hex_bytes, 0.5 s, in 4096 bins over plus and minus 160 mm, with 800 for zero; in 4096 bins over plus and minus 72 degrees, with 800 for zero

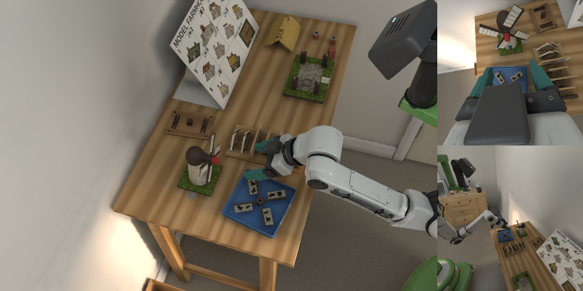R 15 985 594, -70 67 25, 34 0 94, 79. Camera 1983, -7 83 55, 100 8 0

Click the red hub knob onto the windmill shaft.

7EE80876D800800800000
